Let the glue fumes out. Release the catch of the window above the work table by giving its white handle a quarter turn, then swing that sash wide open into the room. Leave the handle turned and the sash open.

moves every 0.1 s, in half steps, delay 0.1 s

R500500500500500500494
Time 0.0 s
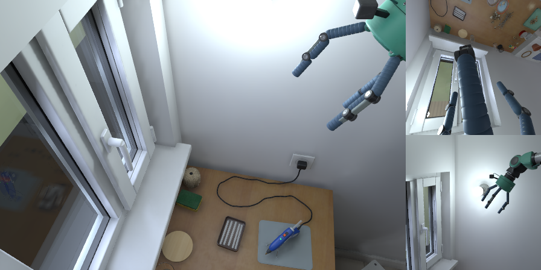C552 R551606347447585493565535432128e692523277

R487508502507496499500
R466524506517490497483
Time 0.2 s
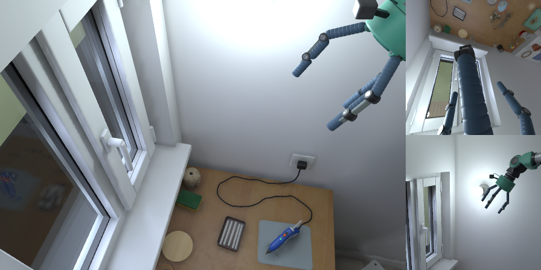C552 R551606347447585493565535433128e692523277

R441544509530482495500
R420558511540474497487
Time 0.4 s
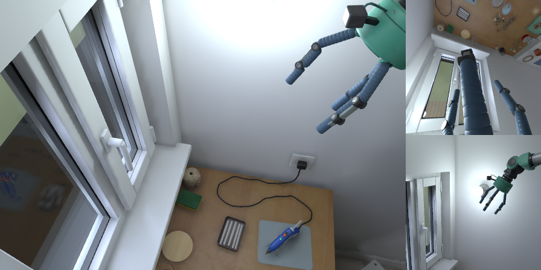C552 R547609347449586497569539439111e690523279

R408566511545470497500
R404568512547468498488
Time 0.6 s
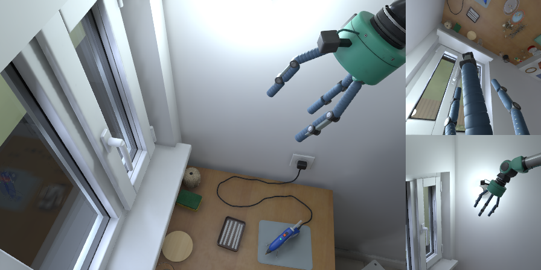C552 R538616349450587505575546452101e685523283

R404568512544468501500
R405568511541468504488
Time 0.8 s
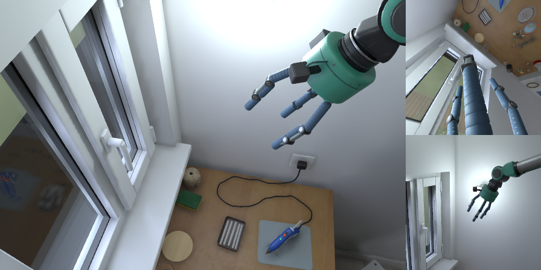C552 R528623350451586513581551469090e677523287

R404566510540470505500
R403568511537470508488
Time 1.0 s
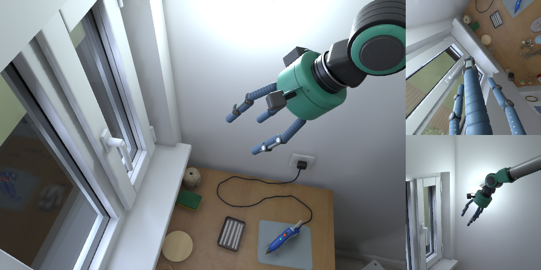C552 R518630351448583520583555486079e669524290

R401566510534472511500
R404566510528474514489
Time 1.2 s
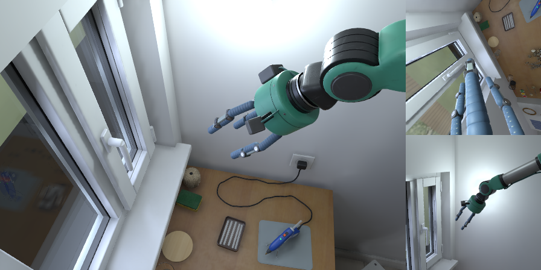C552 R508637352444580524582557502068e661526292

R403566508523478517500
R403568511517482522500
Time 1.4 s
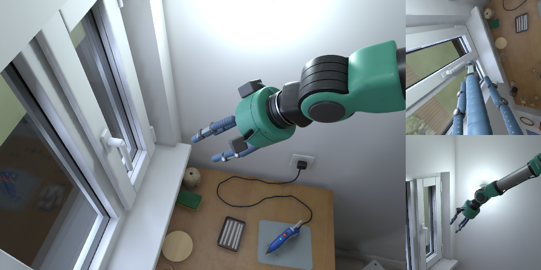C552 R498644353439575526579559515058e652529295

R401564512512486525500
R401564512507490527500
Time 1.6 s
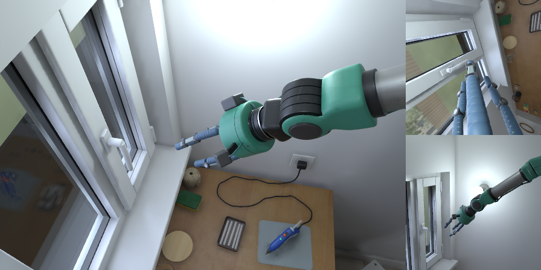C552 R487651354432568527573564523058e643532298

R401562512506490528500
R403562514509486528500
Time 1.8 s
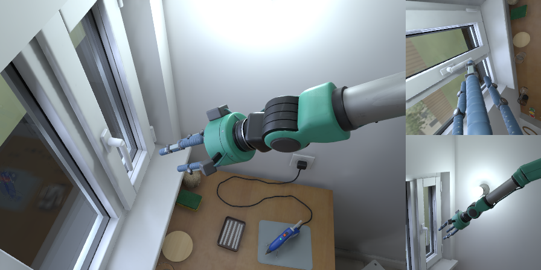C552 R477657356426562526567569526058e633537301

R414554514510486524500
R429544512512486520500
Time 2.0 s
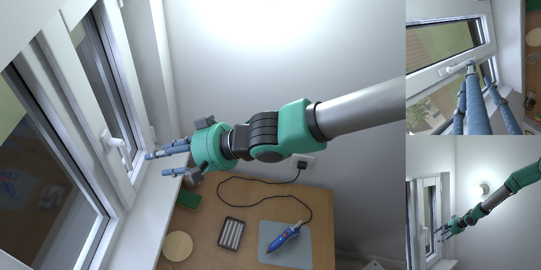C552 R467664357419554523559574532058e624543305

R458524509509490514500
R483510506
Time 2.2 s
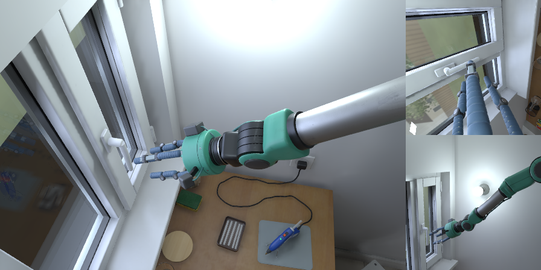C552 R460668358415549522553576538058e616548308

hold
hold
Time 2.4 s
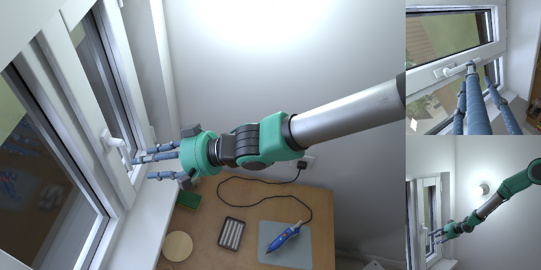C552 R459668358414547521552576539058e614550309

hold
hold
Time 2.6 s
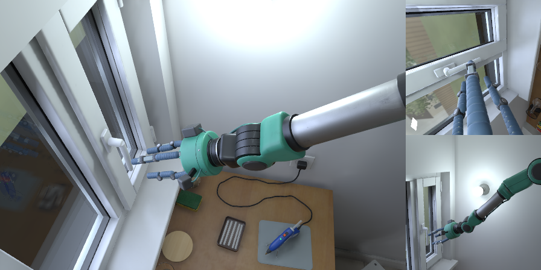C552 R459668358414547521552576539058e614550309

R477516506
R452534515
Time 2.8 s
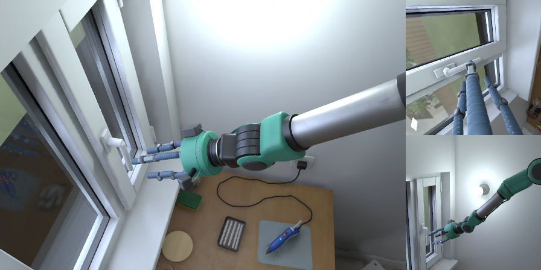C552 R459668358414547521551576539058e614550309

R437546519
R438536518
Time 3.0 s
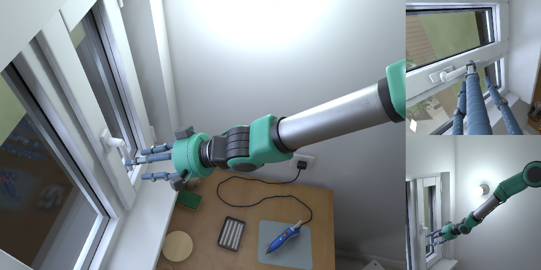C552 R453673360415547521552576539058e609554311

R451524513
R461520512501500501460
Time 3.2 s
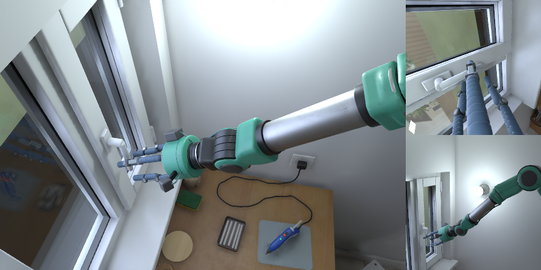C552 R447677362414547521552576539058e603558313

R476512510501500501460
R492502509499500501460
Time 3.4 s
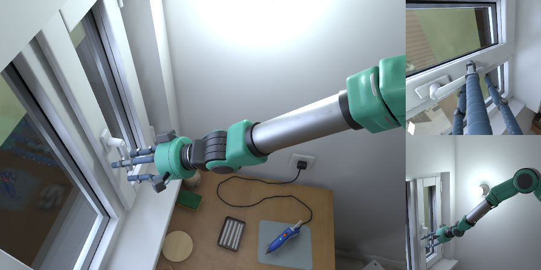C552 R443679363414547521552576539058e599562314

hold
R500500503500500500500
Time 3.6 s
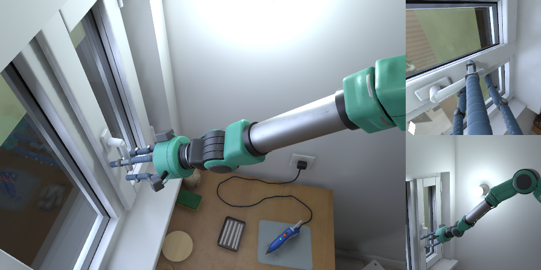C552 R442679364414547521552577538057e598563315

R500498500501500501460
R500498500500500500472
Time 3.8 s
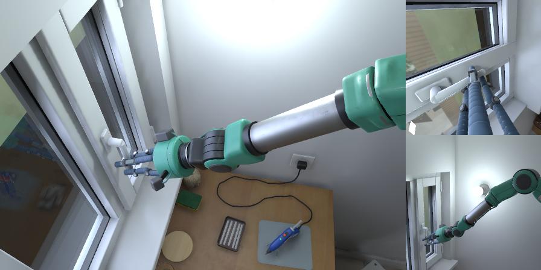C552 R442679365414547521551577539026e598563315

hold
hold
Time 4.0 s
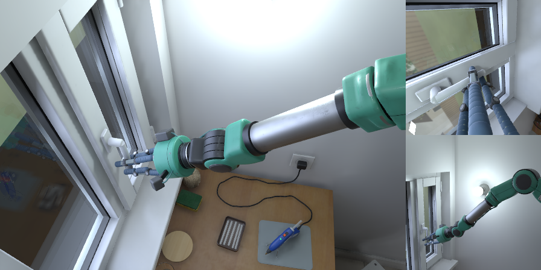C552 R442679364414547521551577538026e598563315

hold
hold
R501498507511500497500
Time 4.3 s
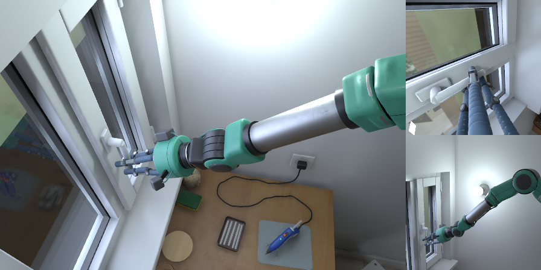C552 R442679365414547521552577538026e598563315

R504498516525500494500e500502494
R507498530537500491500e499502493
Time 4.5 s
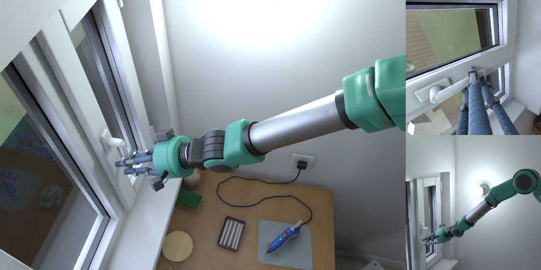C552 R442679364415547522552575540026e598563315

R510496541545500488500
R512494545548500488500
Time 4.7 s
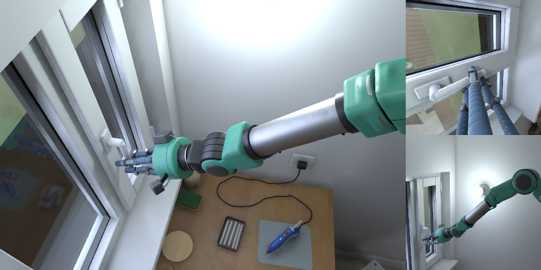C552 R443679366416546527554569549027e598563314

R510490547549500490500
R510486547551502488500
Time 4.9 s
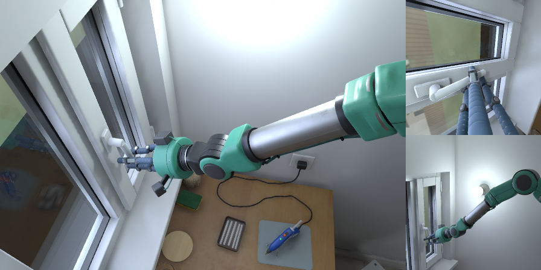C552 R444679369417545533555560558027e598563313

R509482545551502488500
R509478542551502488500
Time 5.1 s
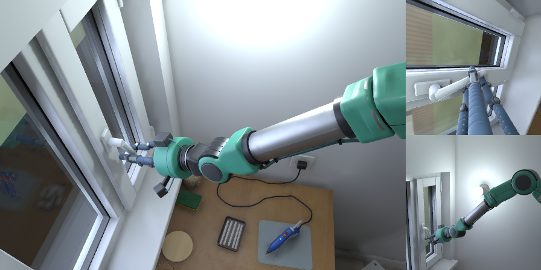C552 R445678372419543539557548566027e597563313

R509474542551502488500
R509470540551502488500
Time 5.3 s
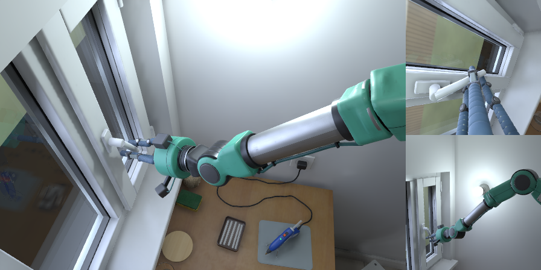C552 R445677375420540545559537572027e596563312

R507468538551502488500
R507464535552502490500
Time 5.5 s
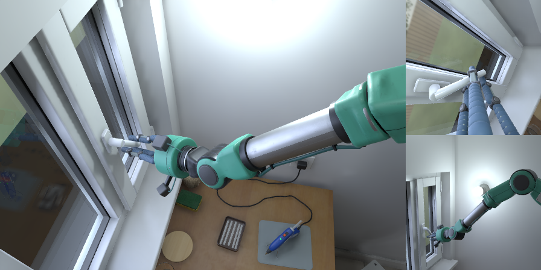C552 R446675378421536550560524577027e595563312

R507462532551504491500
R506458531551504491500
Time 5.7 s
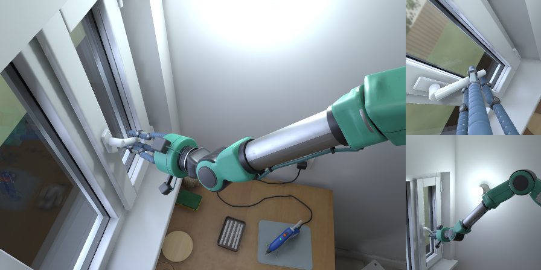C552 R447673381422531555560510579027e594564312

R506456528552502490500
R505454524552502490500
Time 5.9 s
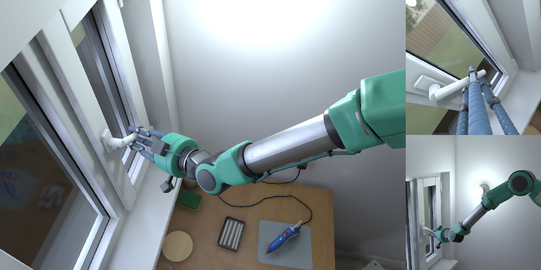C552 R447671383424526559561497579028e593564312

R504452521552502490500
R503450517552502490500
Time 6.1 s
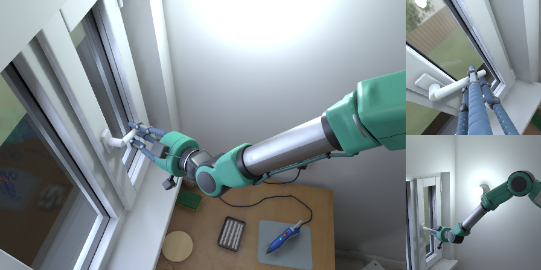C552 R447668385424520562560484578028e592565312

R503448514554502491500
R502446510552502492500
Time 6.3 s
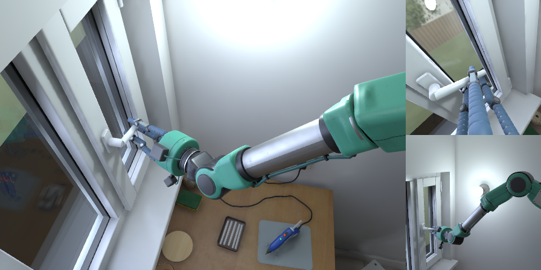C552 R448665386425513565559470575028e591566312

R500446506551502491500
R500448503549500492500
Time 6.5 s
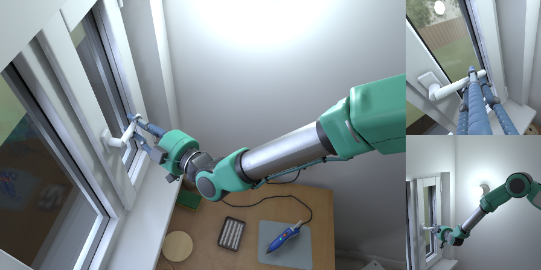C552 R448662387425506566558458569028e590567312

R501452499542500494500
R508464497528494497500
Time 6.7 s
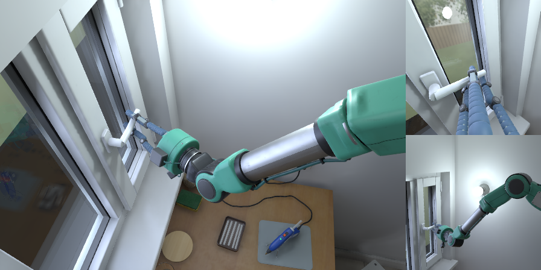C552 R448659388425500567556447563028e590568312

R517476497513486501500
R534484500501476504500
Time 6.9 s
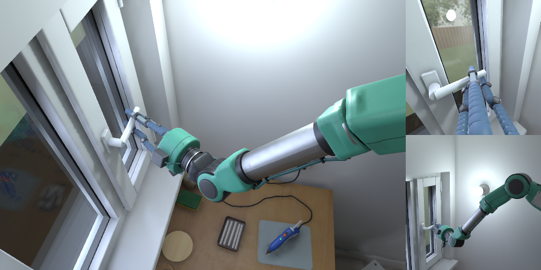C552 R449658388424498565554443562028e590568313

R548488502496472504500
R564494509493478504500
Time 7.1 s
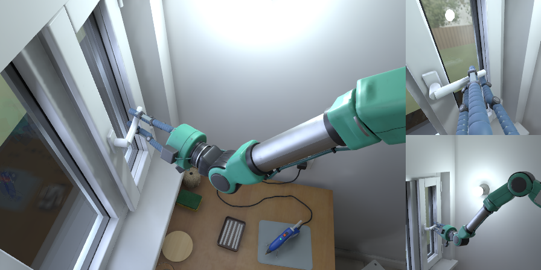C552 R452658388417498556548446569028e593566315

R575496518494488503500
R577498527499494501500
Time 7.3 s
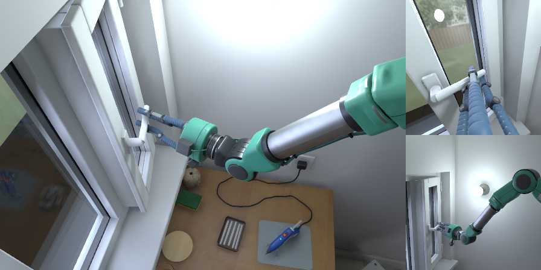C552 R458658389413499549542449575026e599563319

R575498535503494500500
R571498542504494501500
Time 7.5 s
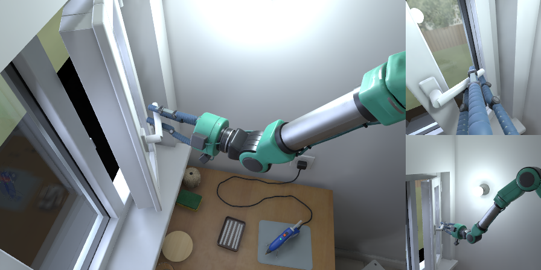C552 R465658391411500545539450578026e604560321

R567496549504496501500
R563496556504496501500
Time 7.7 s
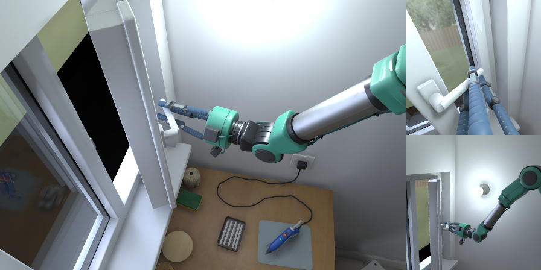C552 R471658395409500541535450579026e608559324

R556496563503494503500
R549496567500494503500
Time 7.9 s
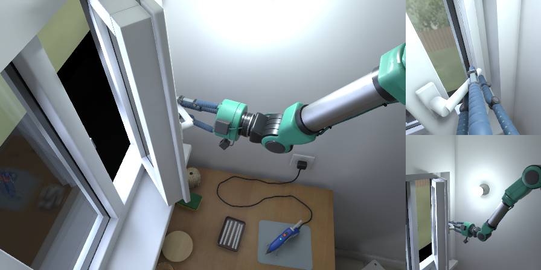C552 R477658400408499538533448579025e611558328

R542496572494494500500
R532496568493494496500
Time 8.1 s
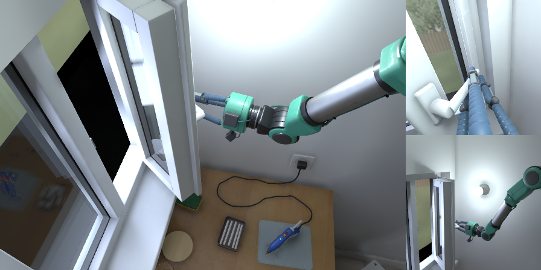C552 R481657406406496535532448579023e613559333

R523496565493496496500
R515496554494498497500
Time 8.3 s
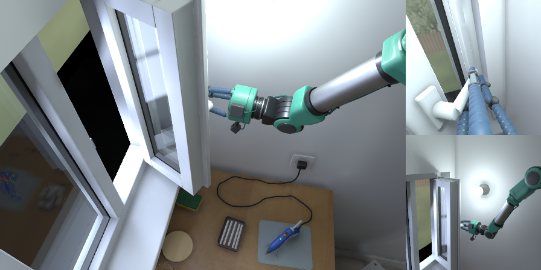C552 R484657412405497531528448580023e616560337

R509496540493500496500
R505498524
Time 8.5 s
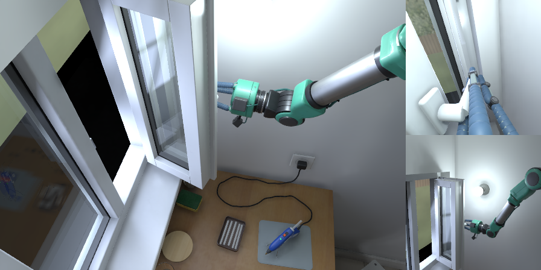C552 R485657417405495530528448581021e616561341

hold
hold
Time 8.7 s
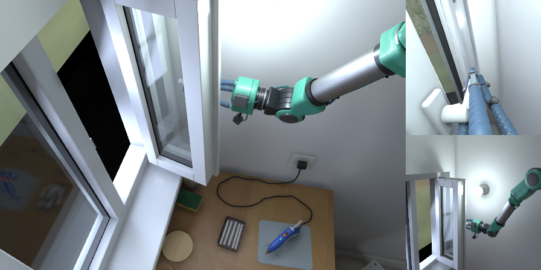C552 R486657419405495530528449581020e617562343

hold
R500498500496500493514
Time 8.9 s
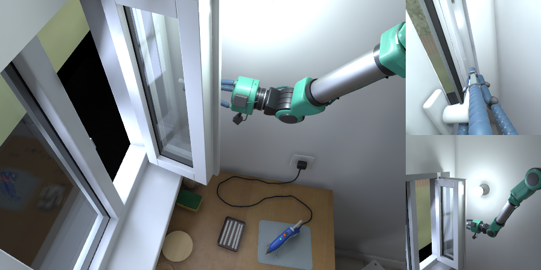C552 R486657419405496531529449581020e617562342

hold
hold
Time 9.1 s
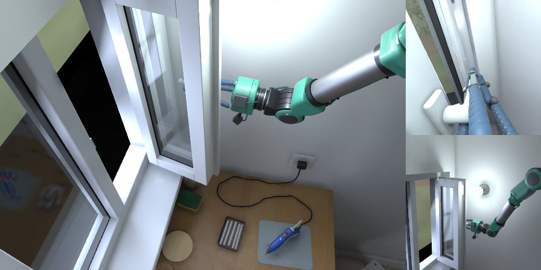C552 R486657419405496531529449581020e617561342

hold
hold
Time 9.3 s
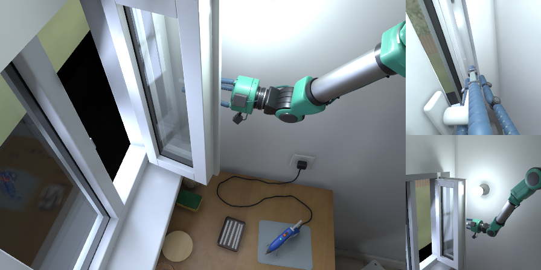C552 R486657419405497531528449581034e617561342

R500504500
R501504501499500499517
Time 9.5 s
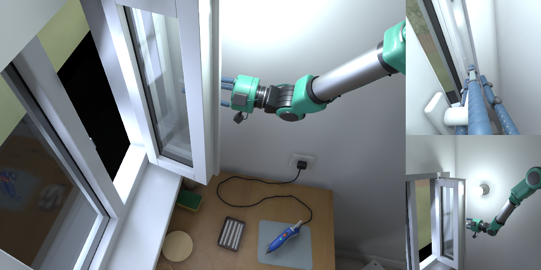C552 R486657419405498531527449582034e618560341

R513510510
R526516517
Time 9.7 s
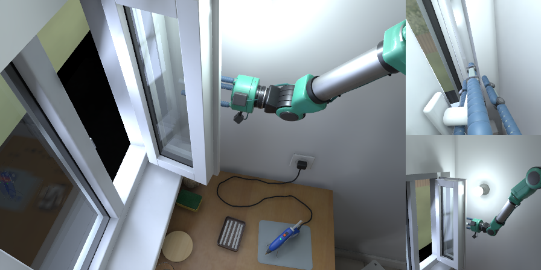C552 R486657419405499531527450582051e618560342

R545514508
R562504488
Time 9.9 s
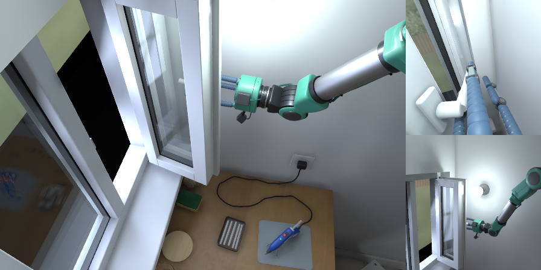C552 R489659421405499531527450582051e618561343

R583500472
R597500469
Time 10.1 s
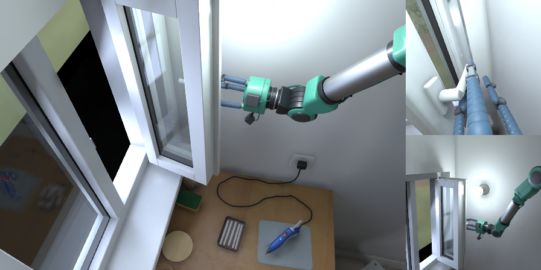C552 R497659419405499531527450582051e621559343

R606502466
R608500463500500500520
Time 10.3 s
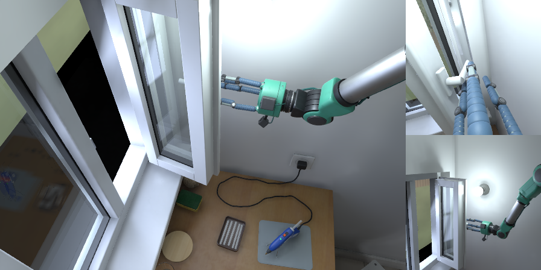C552 R507660416405499531527450582051e626556341

R607500459
R603502455500498500540
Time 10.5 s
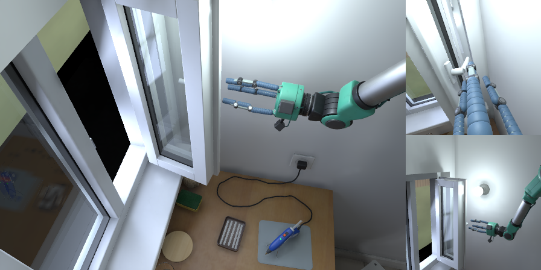C552 R518660412405499531527450582051e632553339

R594500449500498500540
R583502450500500500540
